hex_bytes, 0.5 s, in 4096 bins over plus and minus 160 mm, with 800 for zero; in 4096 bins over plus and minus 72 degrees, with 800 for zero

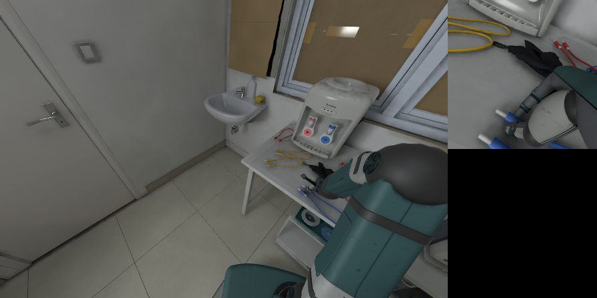R 442 673 446, -18 95 25, 81 0 58, 1, tips 17 34 124, 16 57 125, 6 44 69. Base. Camera 1438, 0 66 75, 100 0 0

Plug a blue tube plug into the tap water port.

84082C6507FD80B817FFF7F57EE8057FA80D80A8028047BF800800800
